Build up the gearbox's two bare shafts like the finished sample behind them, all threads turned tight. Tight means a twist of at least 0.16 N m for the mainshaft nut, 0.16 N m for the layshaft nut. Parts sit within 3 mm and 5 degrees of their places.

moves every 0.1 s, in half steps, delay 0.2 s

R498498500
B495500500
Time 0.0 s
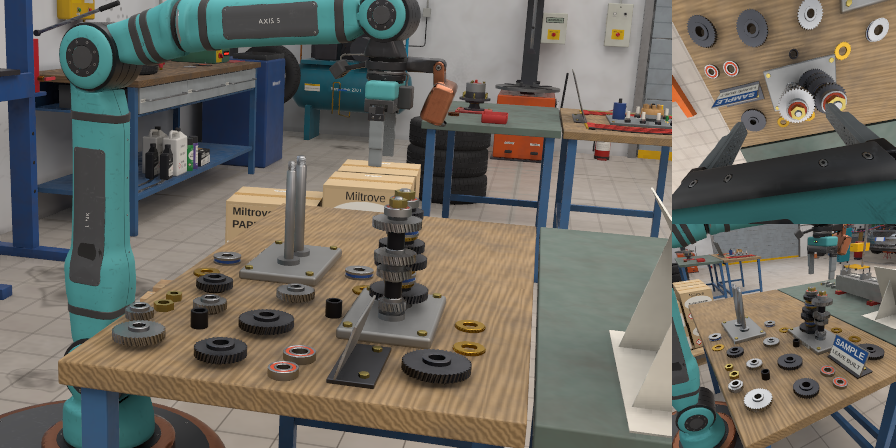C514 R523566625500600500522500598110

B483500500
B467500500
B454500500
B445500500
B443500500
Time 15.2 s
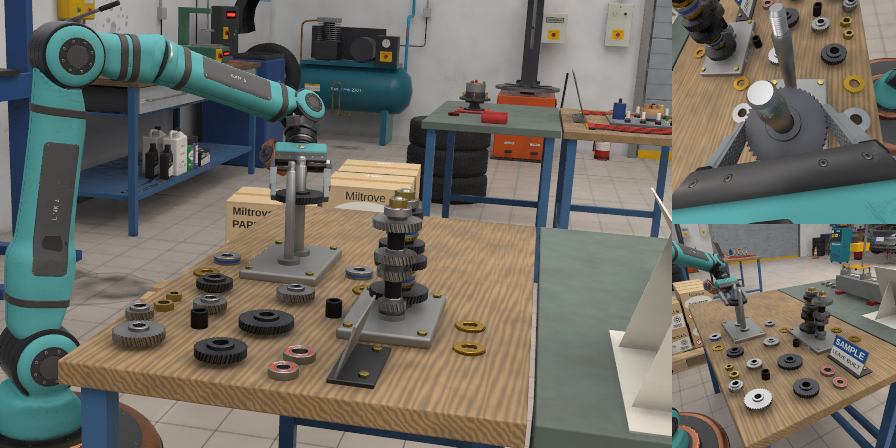C514 R487609725503570429400500496101

R494580500
R494558498
R494534500
R494516500
R494508498501502502510
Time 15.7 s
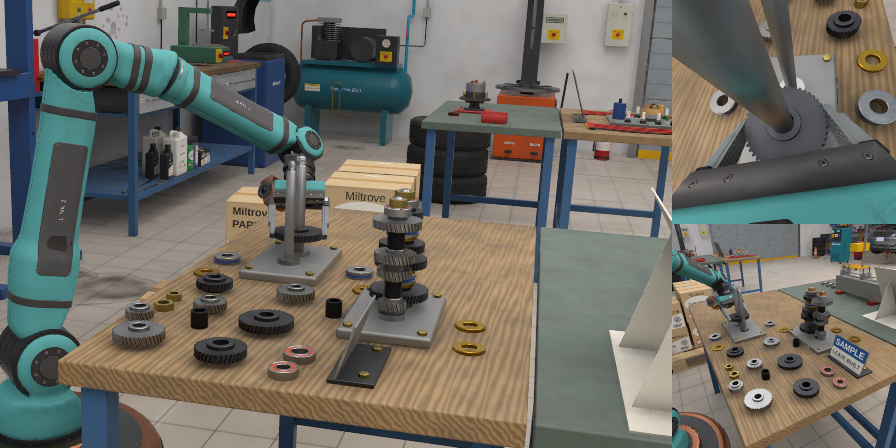C514 R487627725504570429400501495101

R494504498
hold
R501502498500500500500
hold
hold
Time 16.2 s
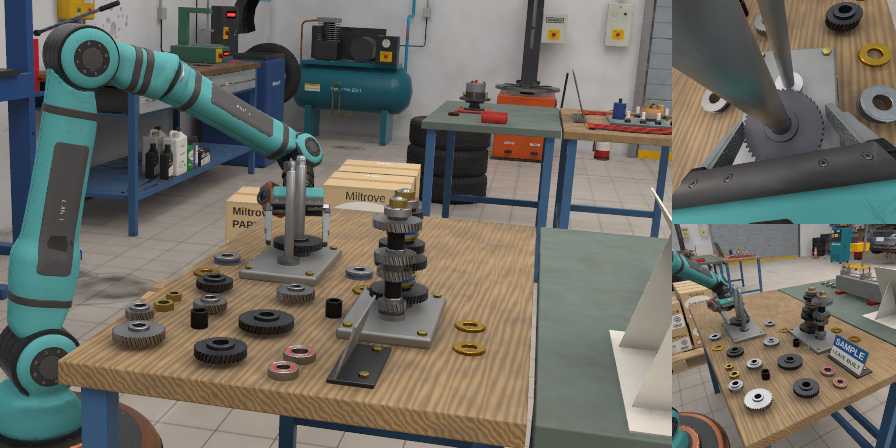C514 R486629725503571429400500496110

R498498499
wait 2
R496496515
R494494536
R482488568
R468478589
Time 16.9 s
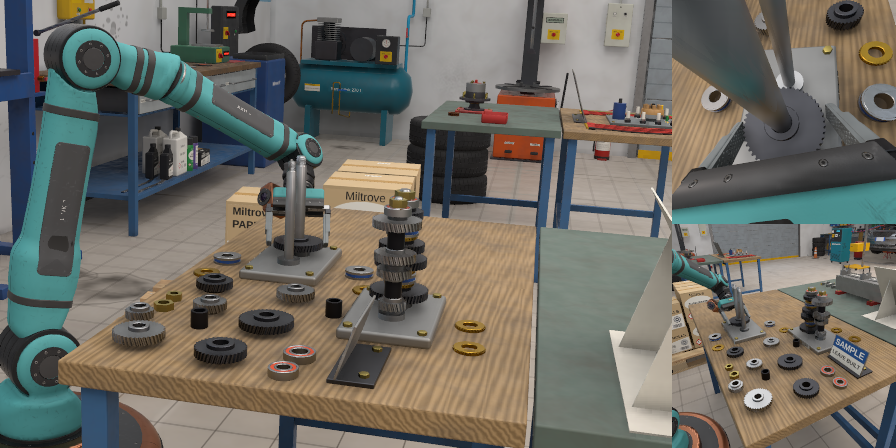C514 R486629727503571429400500496110

R446464584
R428454562500500500460
R410450515500500500460
R396454469502500501460
R389464425502500501479
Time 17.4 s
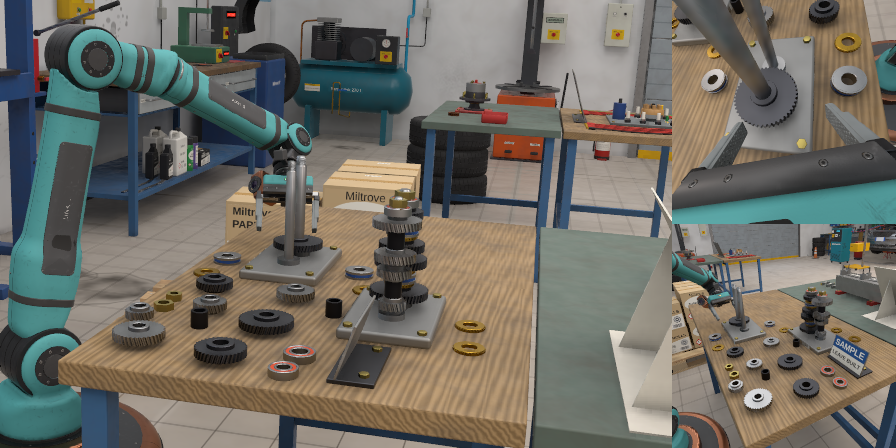C514 R476623741503570429400500496089

R387476397
R390490379500502500500
R394504374
R399518376
R408528383
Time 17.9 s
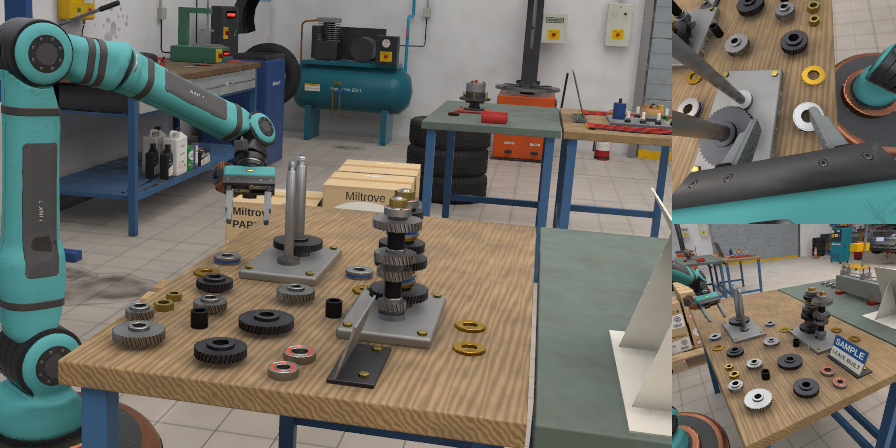C514 R457619725503571430400500496068

R426530405
R447526432
R468516461
hold
hold
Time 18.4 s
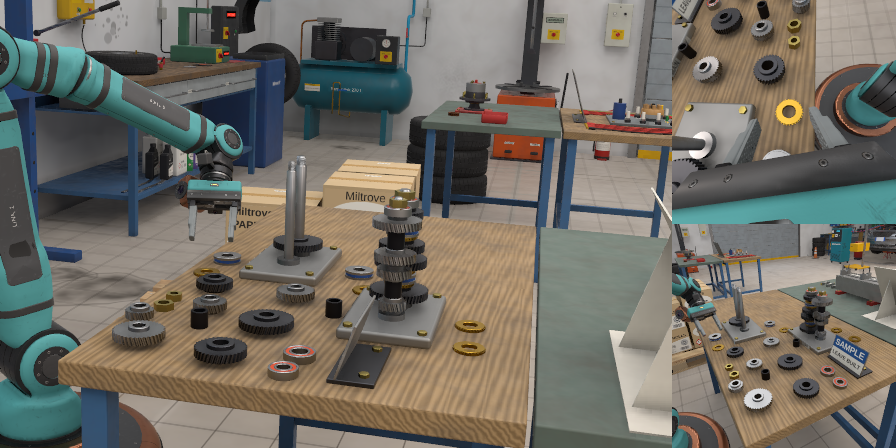C514 R442624705503571429400500496068

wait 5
R500500500
hold
hold
hold
hold
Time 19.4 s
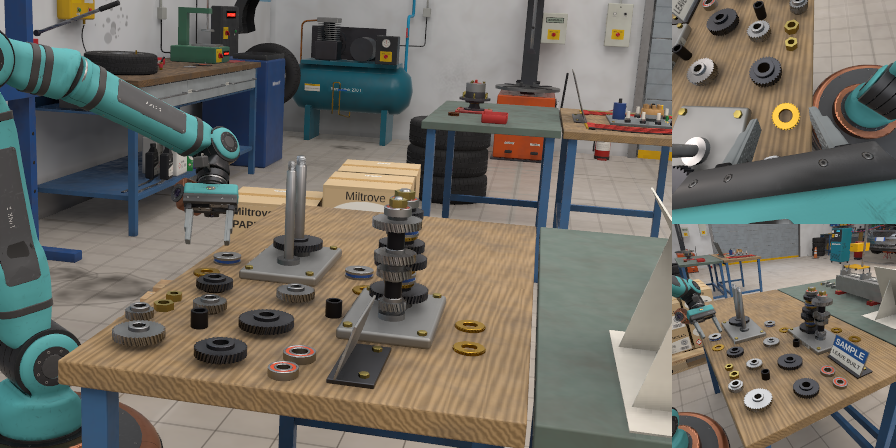C514 R441625704503571429400500496068

R498514491
R499532481
R501550467
R501558461
R500554465
R500542473
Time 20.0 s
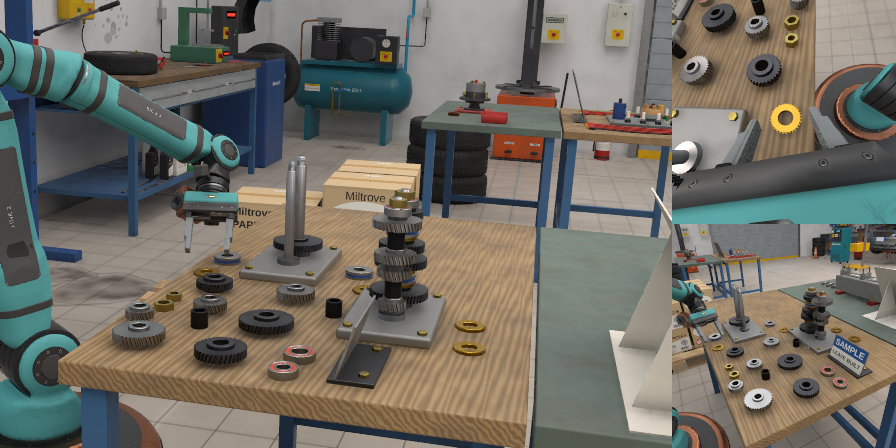C514 R442631700503571429400500496068

R498528485
hold
R499506498
hold
R498498499500500500471
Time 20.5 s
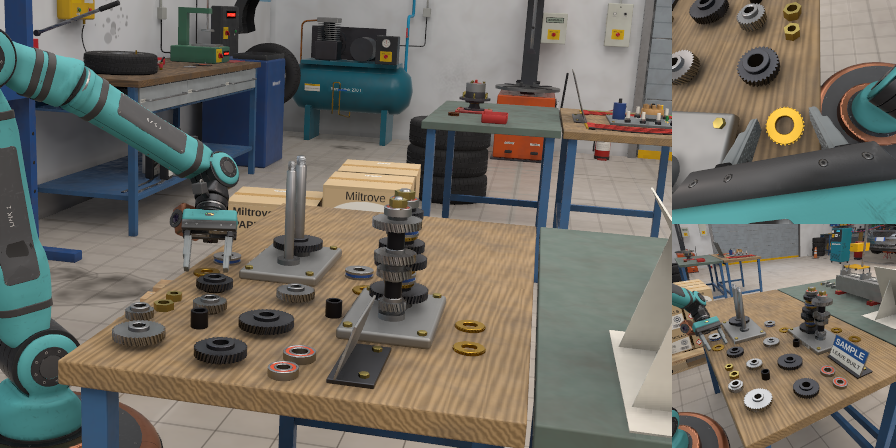C514 R442637697503571429400500496068

R498498499
R498500499
hold
hold
hold
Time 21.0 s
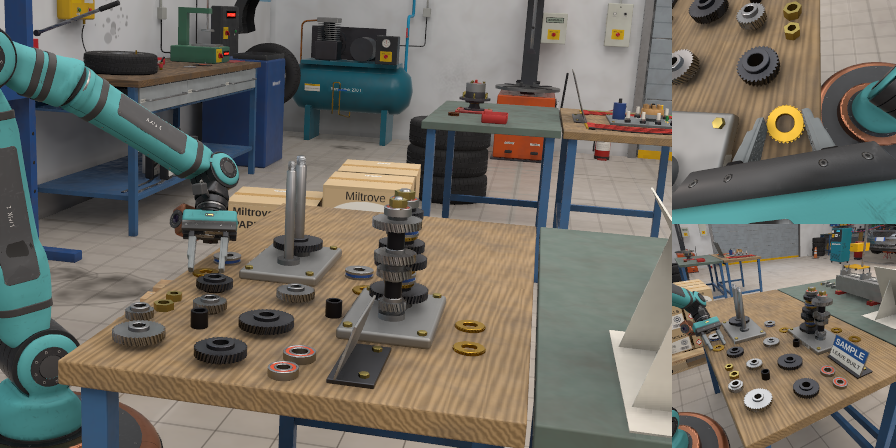C514 R442637697503571429400500496050

R498484499
R498464499
R500426500
R503394503
R510366507
R517352513
R529348521
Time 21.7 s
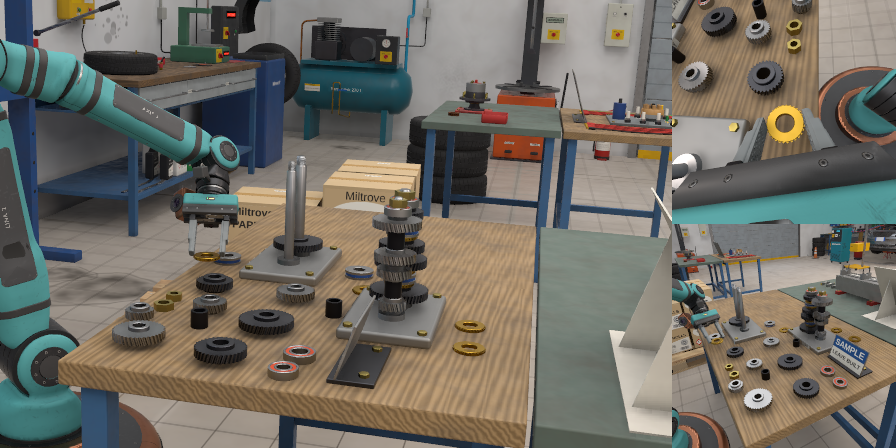C514 R442624697503571430400500496050

R543350531
R562360543
R578372554
R590384562
R601396569
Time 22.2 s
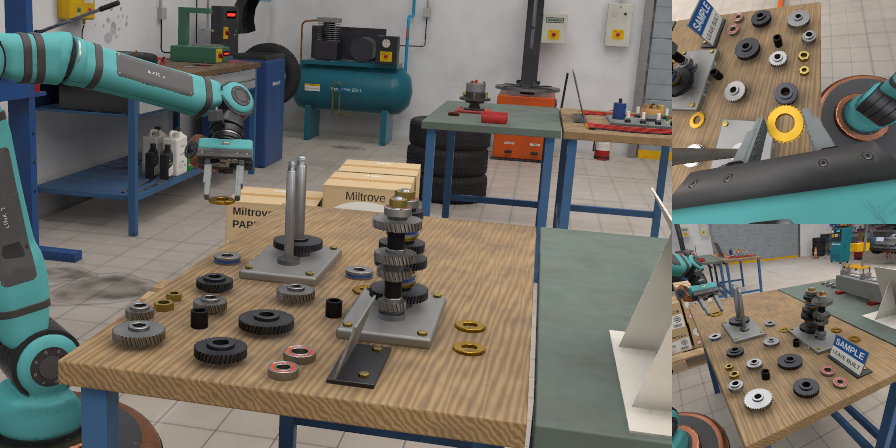C514 R452596704503571430400500496050

R608406575
R613418576
R616440575
R615464570
R596488556
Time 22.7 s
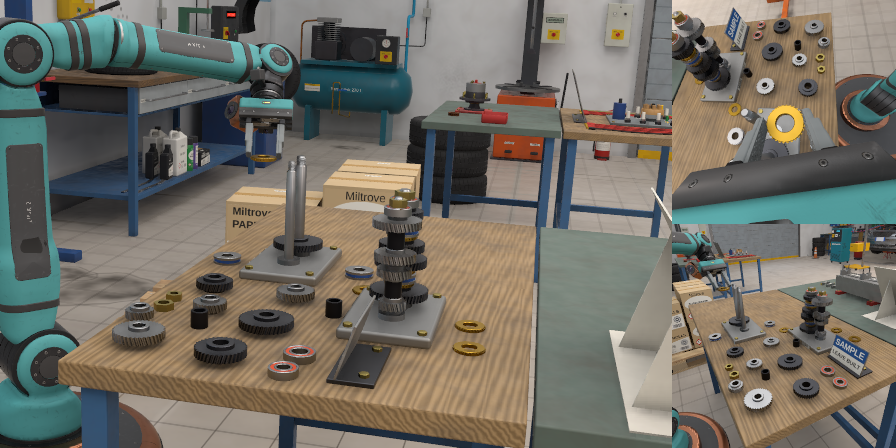C514 R473578718502571430400500496050

R572502539
R540506520
hold
R506500502
hold
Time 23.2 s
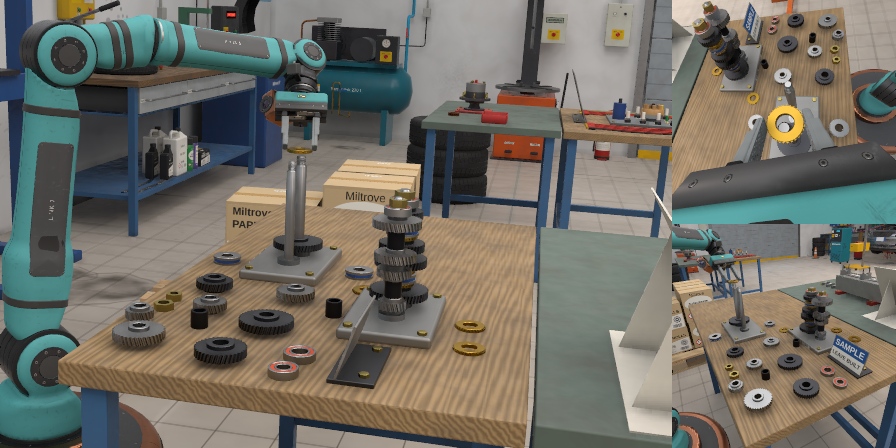C514 R486577725502571429400500496050

hold
hold
hold
R498508501
R496518505
R496528505
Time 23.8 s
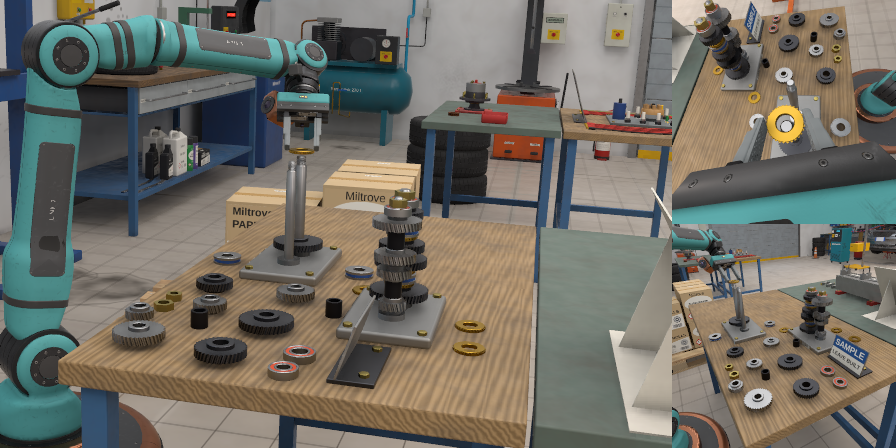C514 R487577726503571429400500496050

R497534503
R498538499
R498544499
R496560499
R496578499
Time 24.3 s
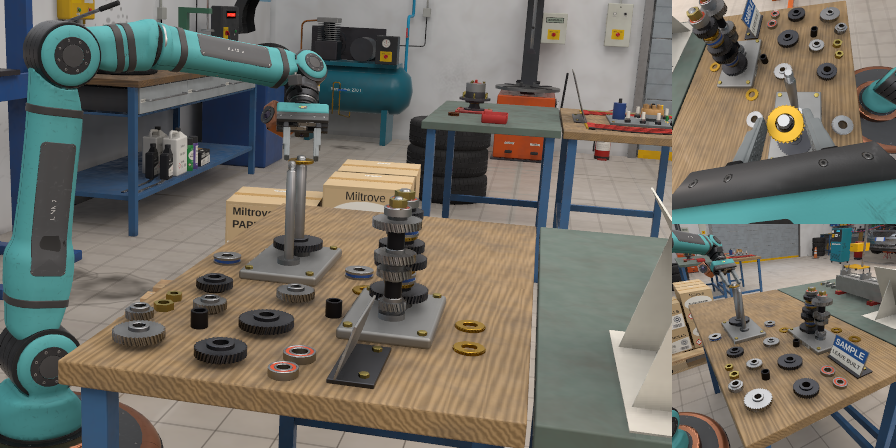C514 R487585726503570429400500496050

R498600501
R498614499
R496624499
R496622499
R496608499
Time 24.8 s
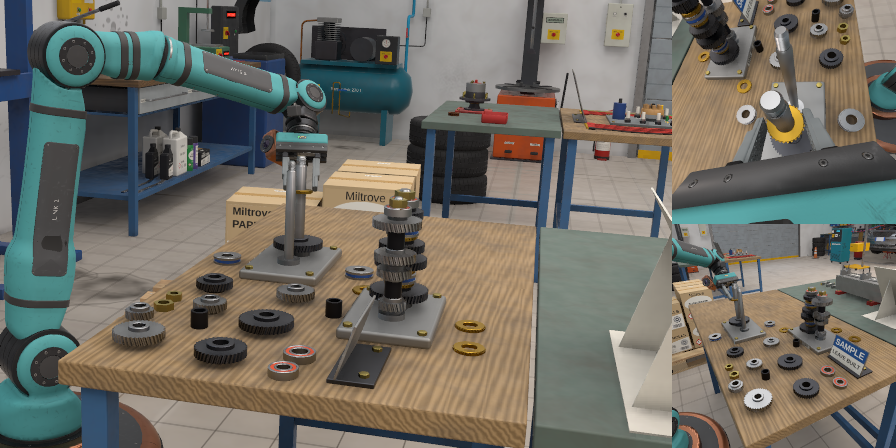C514 R487601726503570429400500496050

R498588499
R498562499
R498540499
R496522499
R496510499500500500518
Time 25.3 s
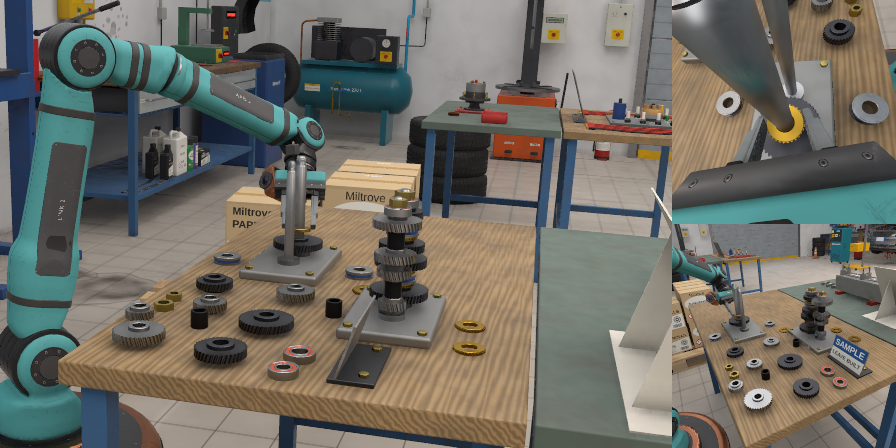C514 R487621726503570429400500496050

R498504499
hold
R498500499
hold
hold
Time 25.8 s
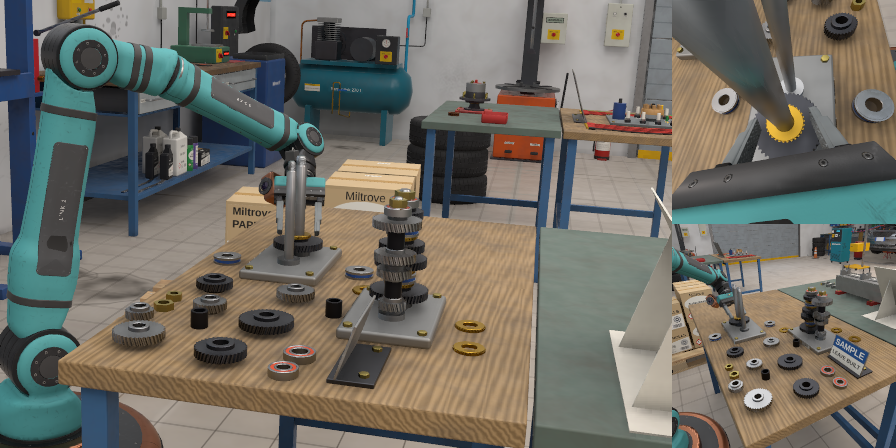C514 R487623726503570429400500496068

hold
R493496517
R486494533
R461488549
R430482548
R391480531502498501500
R360486508502498501507
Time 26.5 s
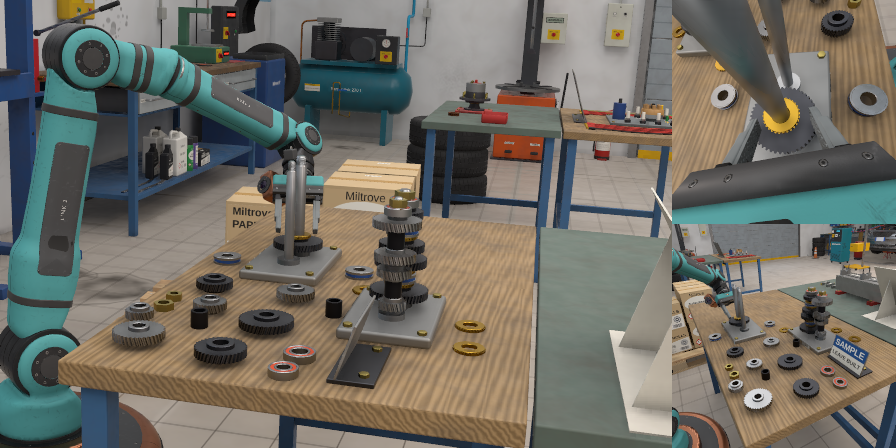C514 R484622732503570429400500496068

R347500482
R350518466
R377524463500502500500
R409524468
R446516479
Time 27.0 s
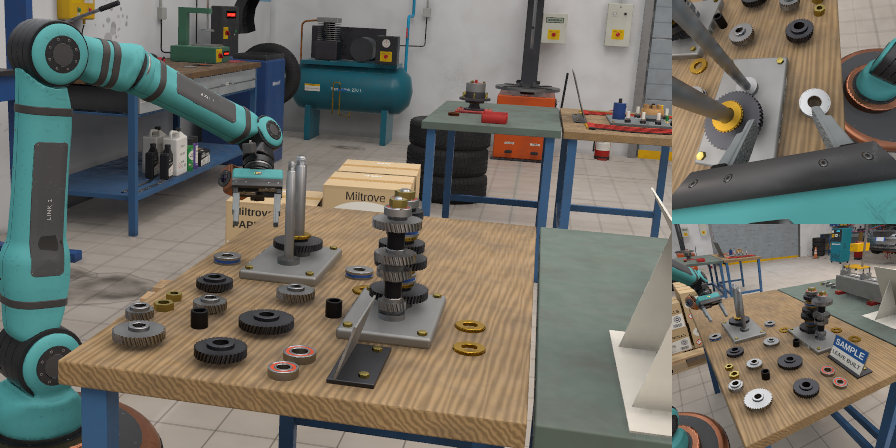C514 R461621732504571429400500495075

hold
hold
hold
hold
hold
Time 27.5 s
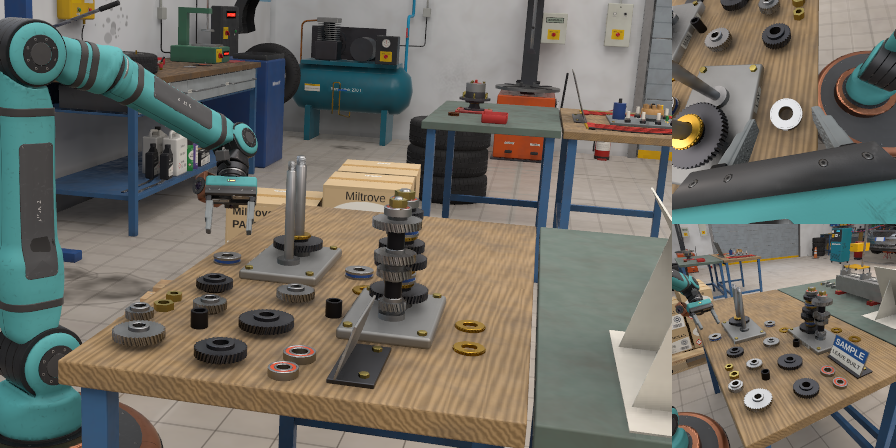C514 R449625729503571429400500496075

hold
R497514489
R498532477
R500550465
R502556459
R500552463
R500540473
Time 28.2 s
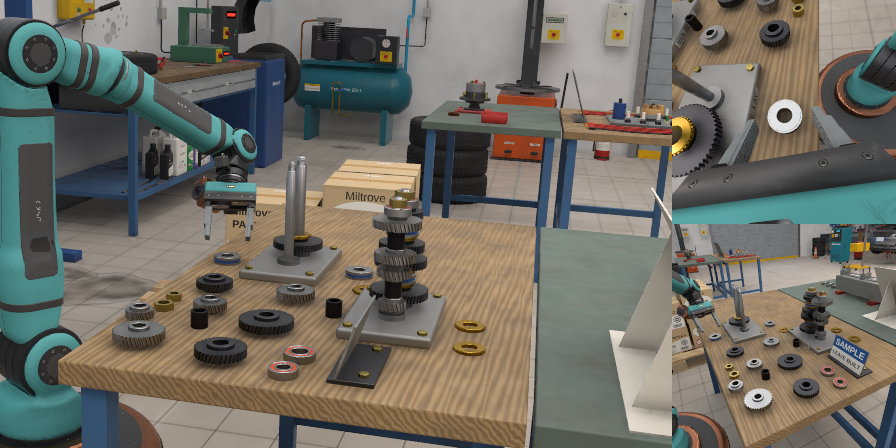C514 R449630725503571429400500496075

R498526485
hold
hold
hold
R499500498500500500471
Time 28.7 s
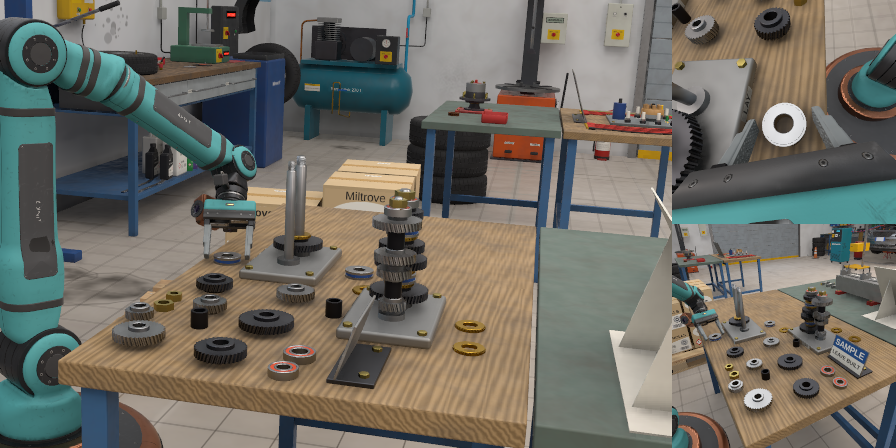C514 R449637721503571429400500496075

hold
hold
R496500499
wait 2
R498482499
R498458499
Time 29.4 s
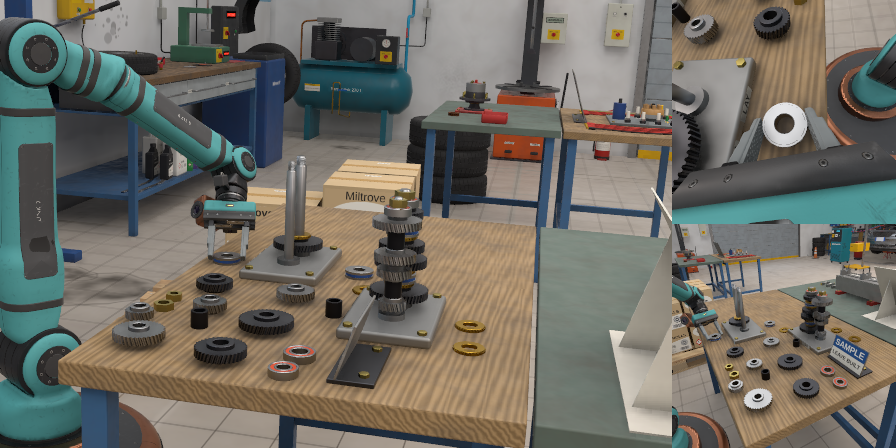C514 R449637721503570429400500496058

R504416501502500499500
R508378502
R517350507504500499500
R526336510506500500500
R535334515508498500500
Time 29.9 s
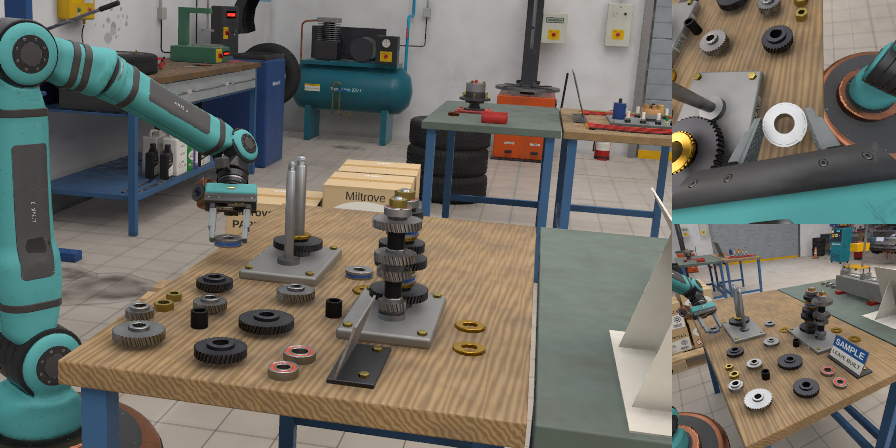C514 R451622721503572430400500496058

R545334518510498501500
R555338517511498499500
R567344513511498499500
R580362505
R594386495502500501500
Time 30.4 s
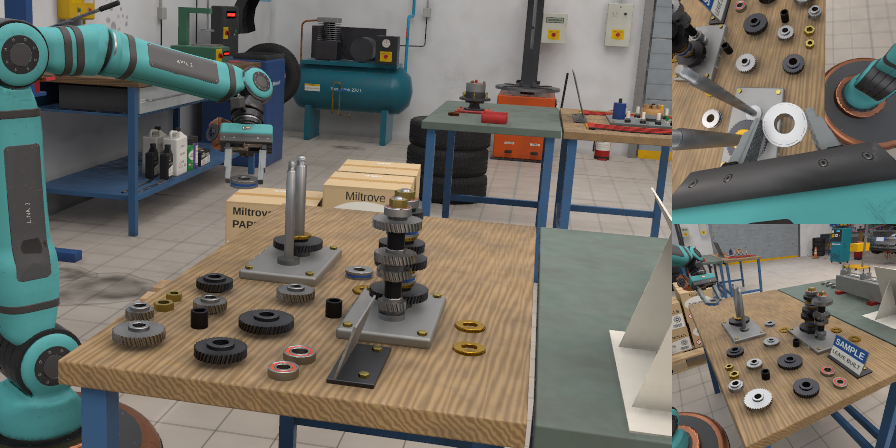C514 R459593725503576435400500495058

R608426492494502500500
R616460493485504499500
R603490500482502498500
R578504505482500498500
R544506507
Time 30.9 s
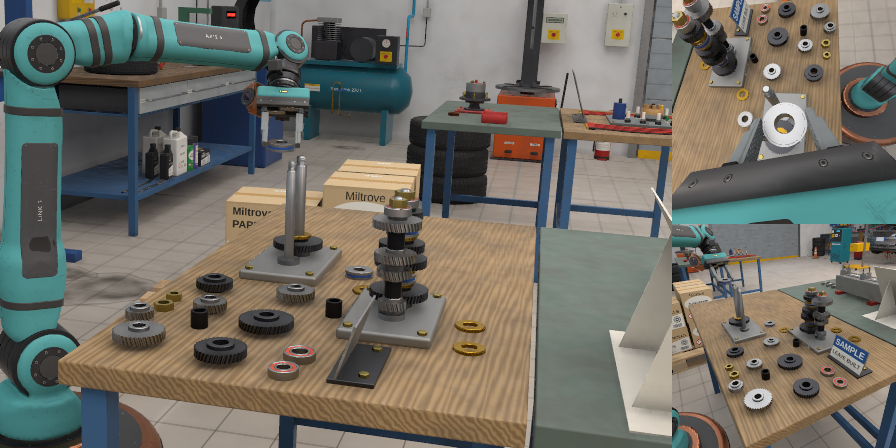C514 R481576724502575434400499496058

R520504504492500498500
R506500502
hold
hold
hold
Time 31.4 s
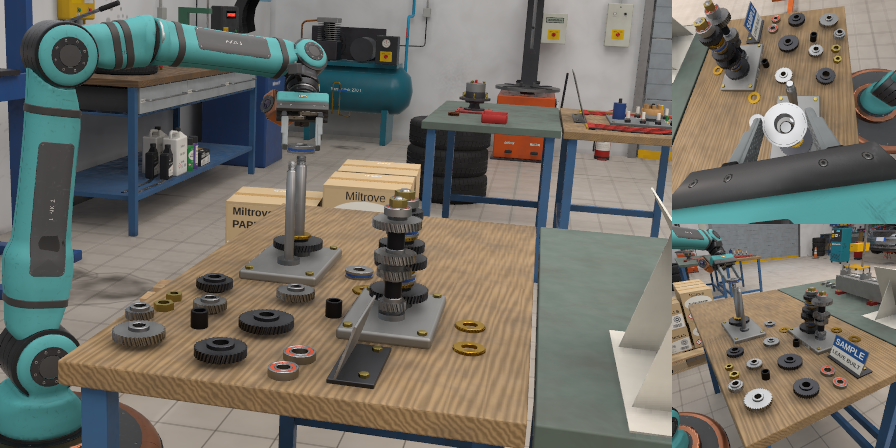C514 R487577725503571429400500496058

R498508499
R498518499
R498528499
R498534499
R498536499
R498542499
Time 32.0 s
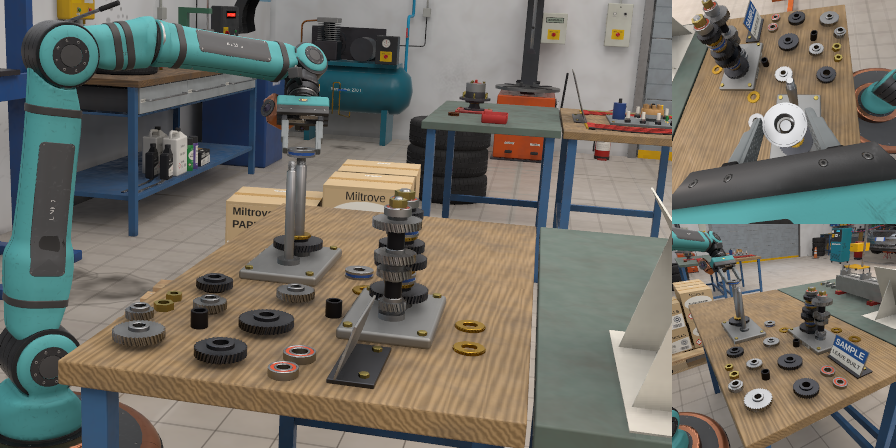C514 R487580726503571429400500496058

R496556499
R496574499
R498594499
R498608499
R498616499
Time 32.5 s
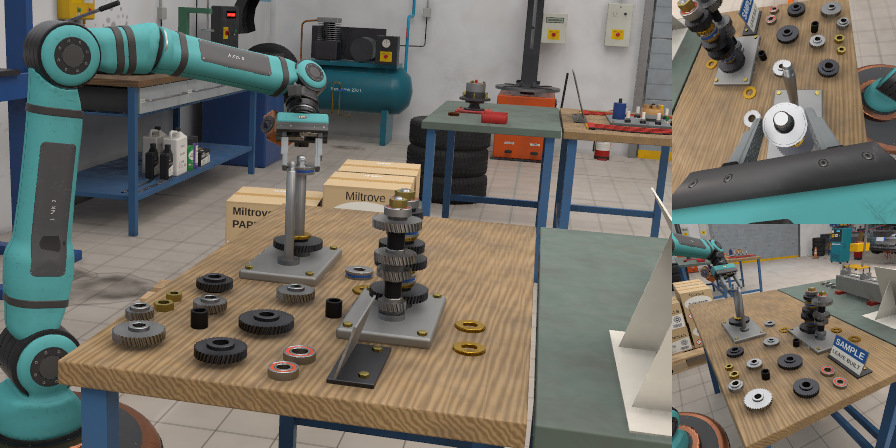C514 R487590726503571429400500496058

R496616499
R496602499
R496582499
R496558499
R498536499
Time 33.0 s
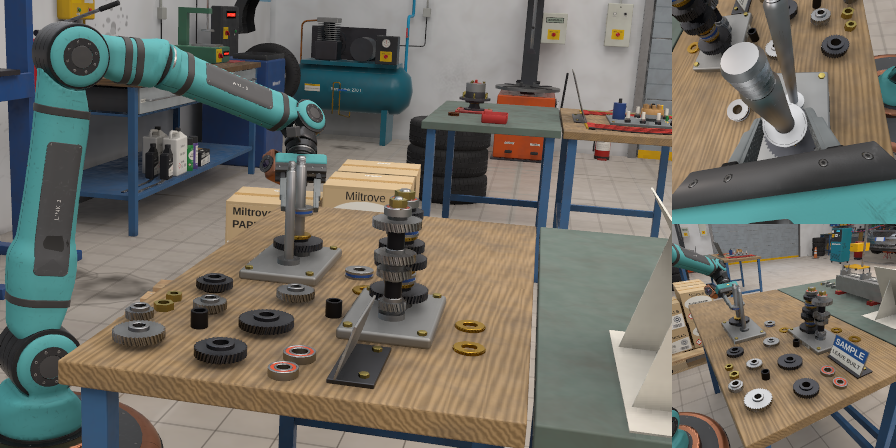C514 R487614726503570429400500496058

R498520499
R499510498500500500518
hold
hold
hold
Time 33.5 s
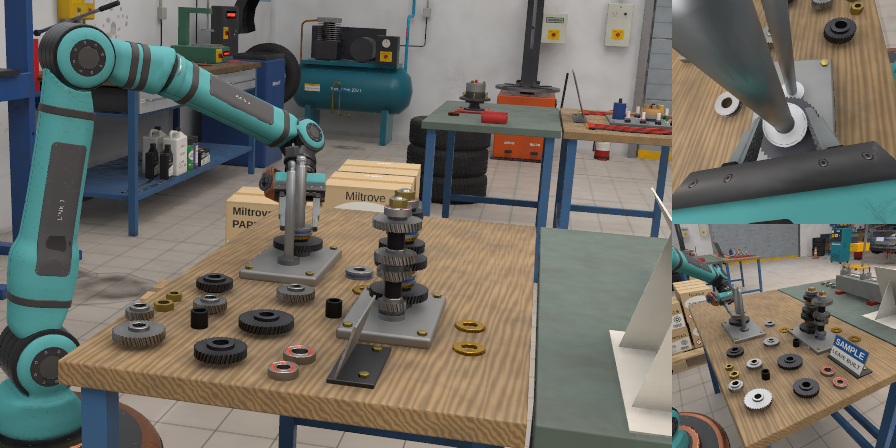C514 R487621726503571429400500496076

R498498499
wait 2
R498492516
R500484535
R513472562
R532464576
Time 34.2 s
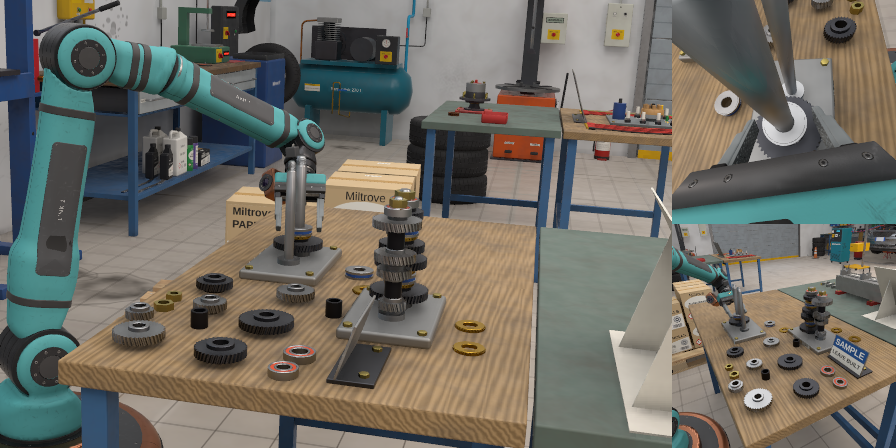C514 R487620727503571429400500496076

R564462560
R592466527
R618478480500502500500
R634486445
R643492420500502500500
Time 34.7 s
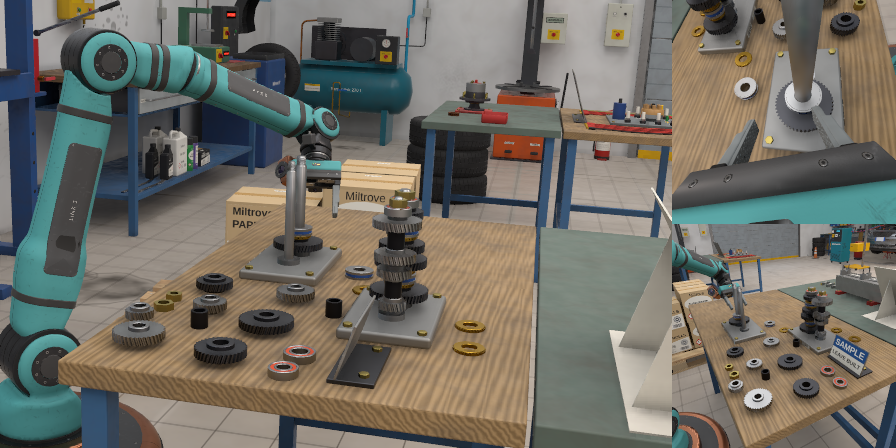C514 R500614737502571429400500497076

R646496407
R645496400501502498500
R641496396
R639496394
R634496390499502498500
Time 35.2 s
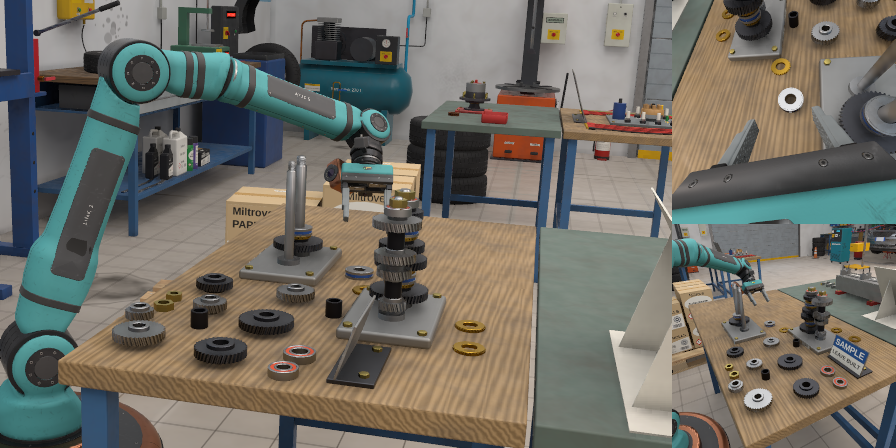C514 R528614720500571430400499499076

R620500378498504500500
R605504363498506500492
R584512350498510500500
R569516342499512498500
R558522335498514498500
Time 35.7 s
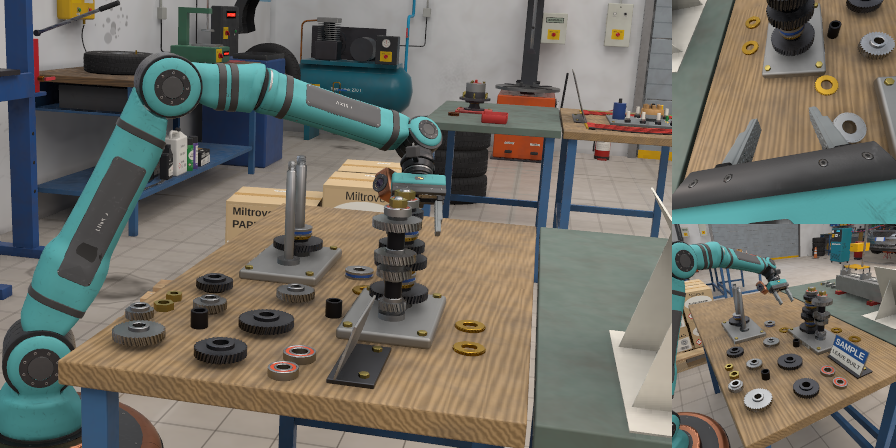C514 R550614699498571430400499502068

R551524333500516498500
R544528331500516500500
R539530330500516500500
R536528333498516500500
R531528342498516498500
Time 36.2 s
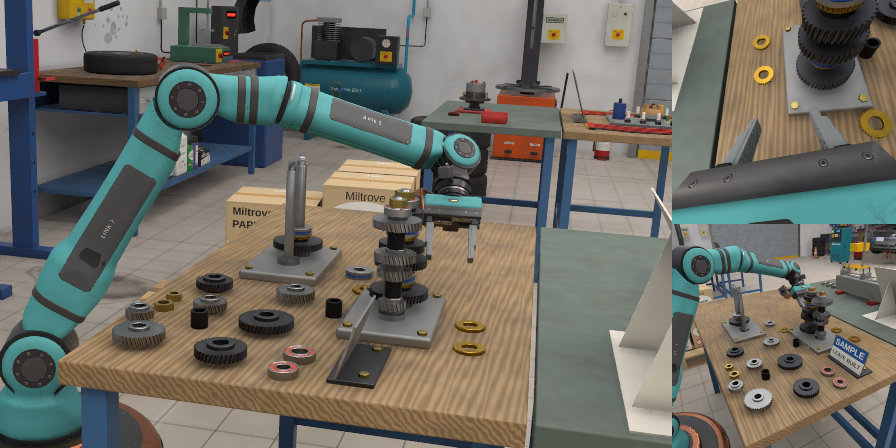C514 R562620664490571430401499513068

R523522372498514498500
R516516405
R507508442500506500500
hold
hold
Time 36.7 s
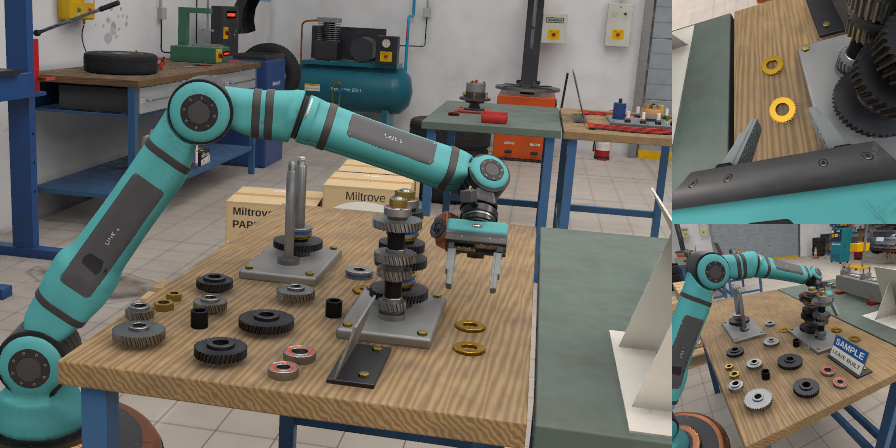C514 R567625641485571431402500521068

R500498496
hold
hold
hold
hold
R496514490
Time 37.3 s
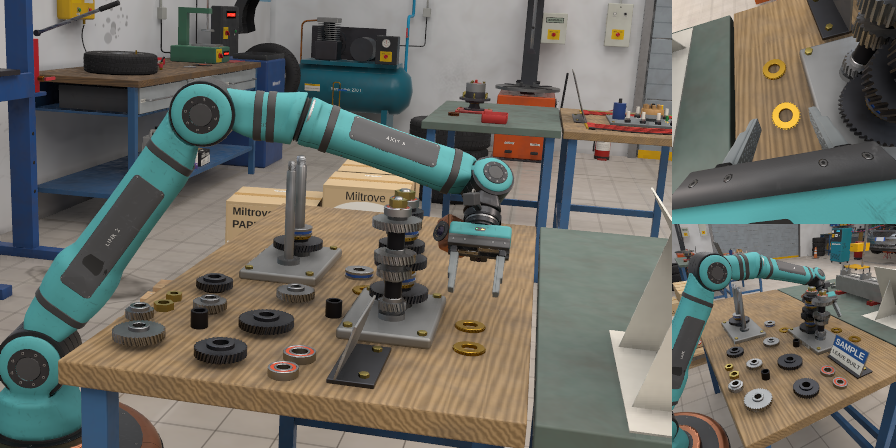C514 R568625639484571431402500522068

R494532480
R491550466
R489556460
R491552464
R492540472
R494526484
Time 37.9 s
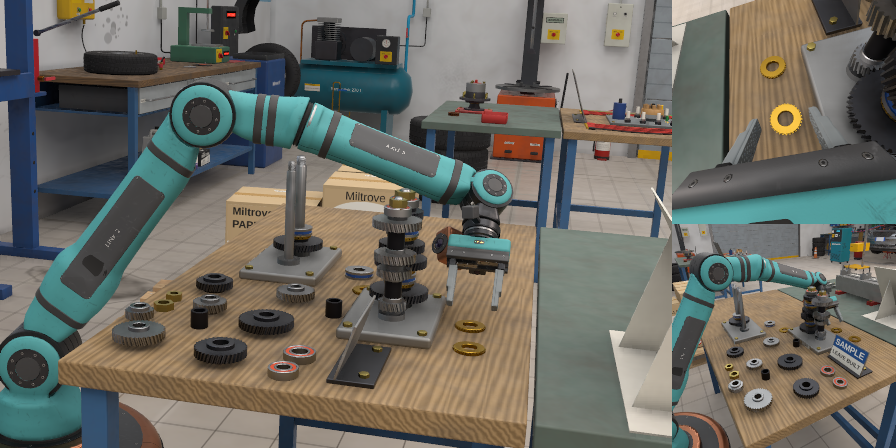C514 R567633634484571431402500522068

R496512494
hold
hold
R498498500500500500472
hold
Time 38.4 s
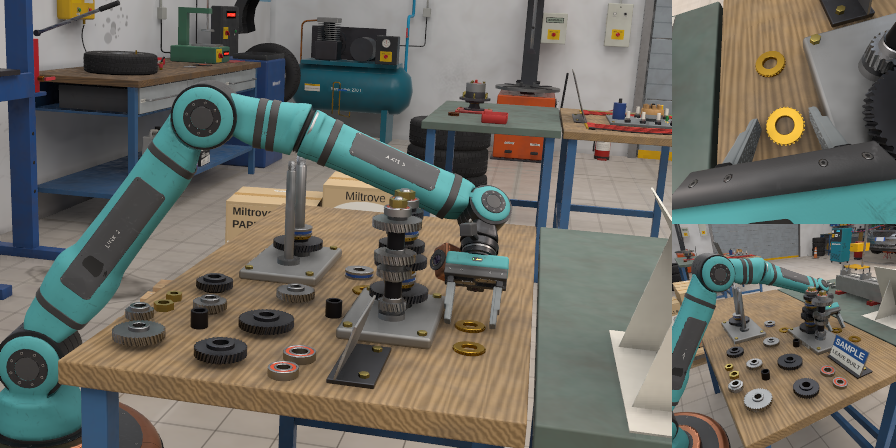C514 R566637631484571431402500522068

hold
R498498498
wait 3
R498480504
R496458512500498500500
R489428542500496498500
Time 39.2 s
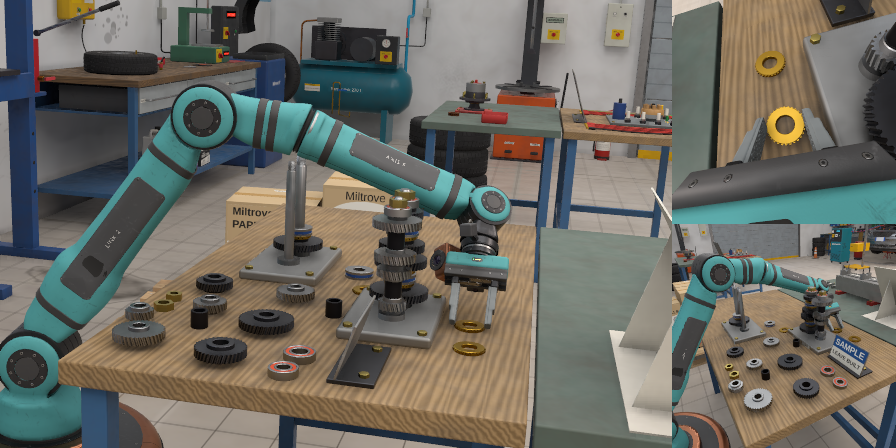C514 R566637631484571431402500522051

R481406574500492498500
R473400609500488498500
R467404631500486500500
R454410639500486500500
R440410640500486500500
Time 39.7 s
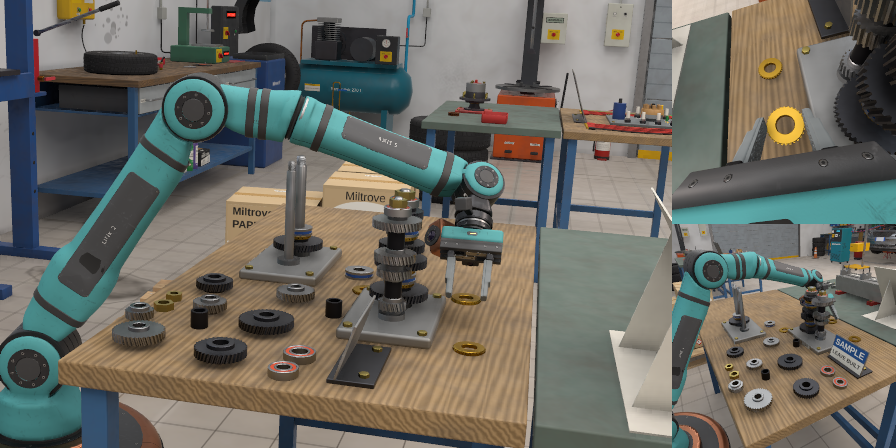C514 R564623643488571431402500518051

R423408629500488500500
R409404620500490500500
R398404609500492500500
R389402600500492500500
R381402592
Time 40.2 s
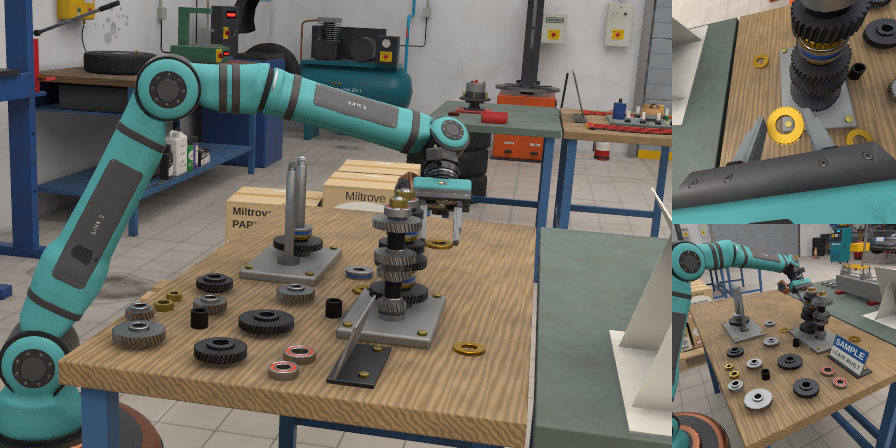C514 R551606670494570429400501509051

R376402587502494502500
R373408588
R372414589502494500500
R371424594500494500500
R369436599500494500500
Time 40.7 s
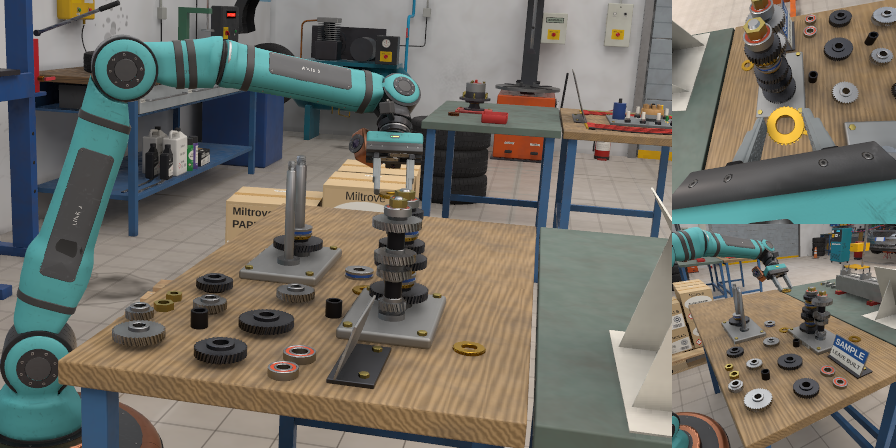C514 R528587688497571429400500504051

R367450607500494500500
R368464613500494500500
R372480617502494500500
R382494614501494502500
R404502594
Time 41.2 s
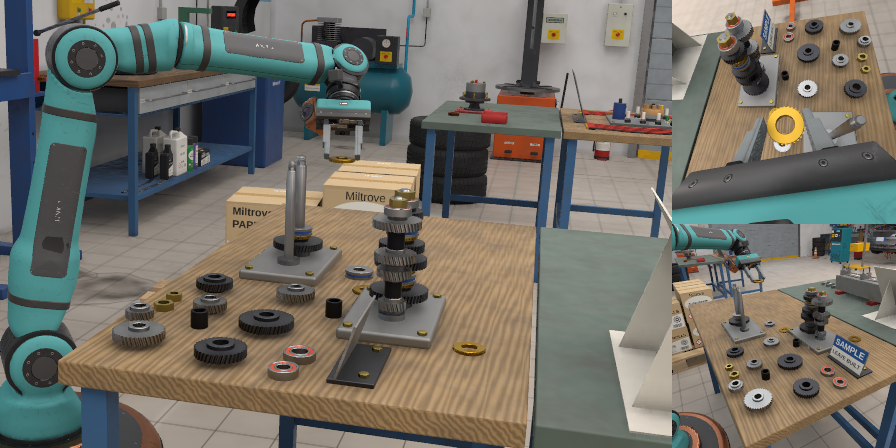C514 R503577709501570429400501499051

R431506570
R457504542502498501500
hold
R490500507
R496500501500500500500
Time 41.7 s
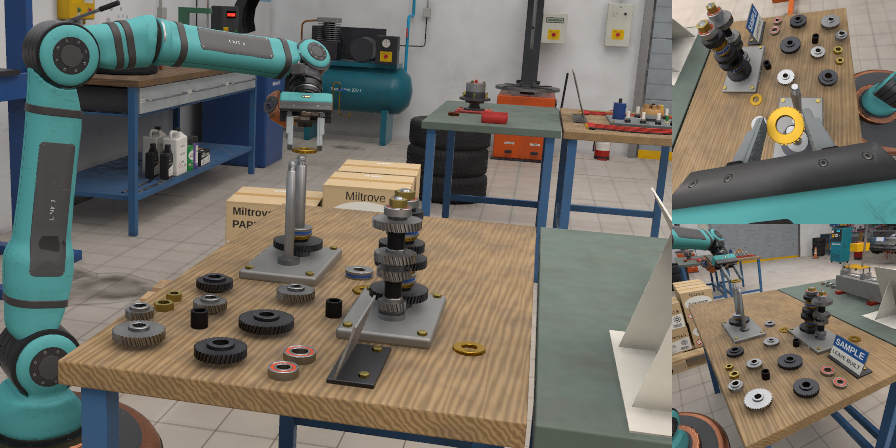C514 R488577724503571429400500496051

hold
hold
hold
R498508499
R498520499
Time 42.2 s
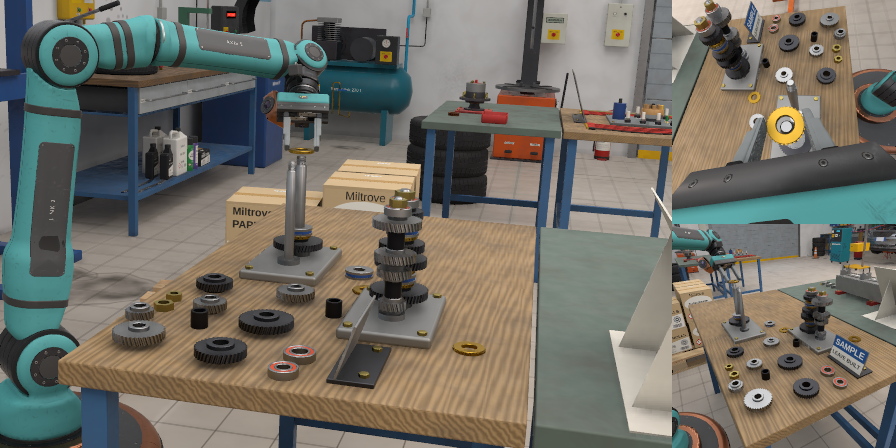C514 R487577725503571429400500496051

R498532501
R498538499
R498542499
R496550499
R496570499
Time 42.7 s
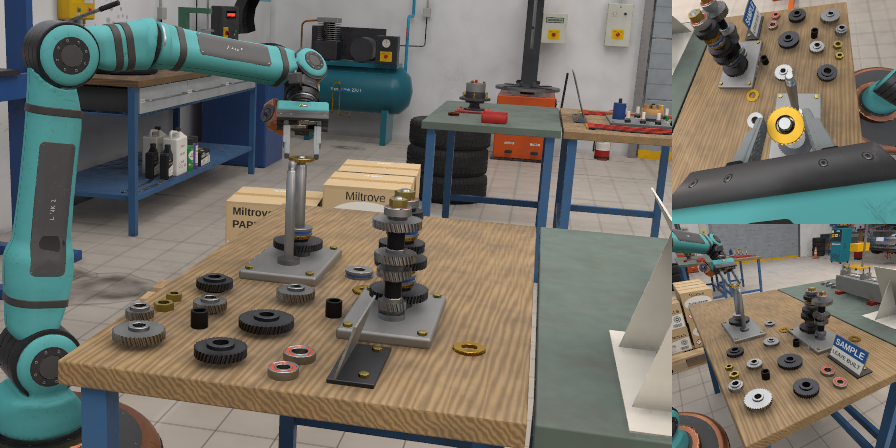C514 R487583726503571429400500496051

R498594499
R498614499
R496624499
R496614499
R496598499
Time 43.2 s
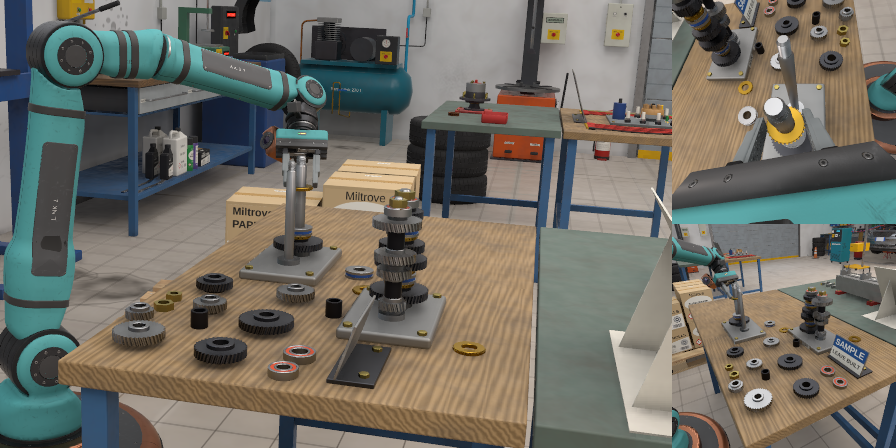C514 R487602726503570429400500496050

R498570499
R498546499
R497526497
R497512497500500500518
hold
